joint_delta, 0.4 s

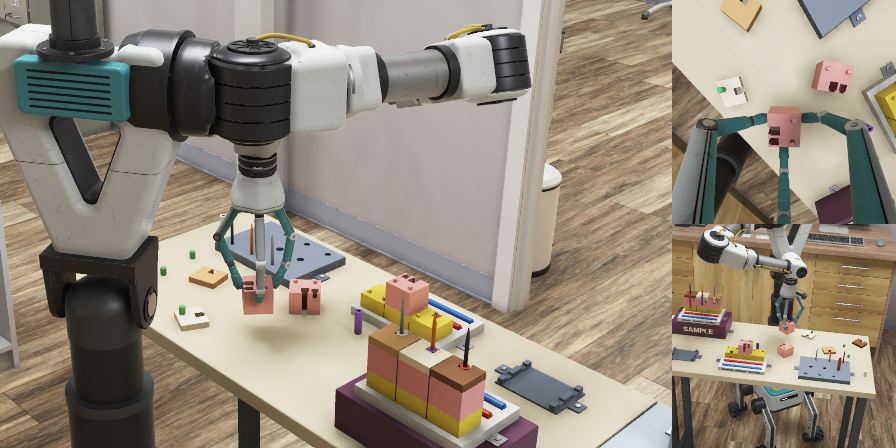R joints 88 50 -112 131 -107 74 5, 295 -139 86, 0 0 -100, -19 -98 0, 50, tips 0 -31 199, 27 17 199, -26 15 199. Torso joints 467. Base. Camera -1150 -524 902, 89 16 -42, 19 -98 3

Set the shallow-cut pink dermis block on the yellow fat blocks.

R518617532472545523803485t500513497i483489495m517490495 B500500500
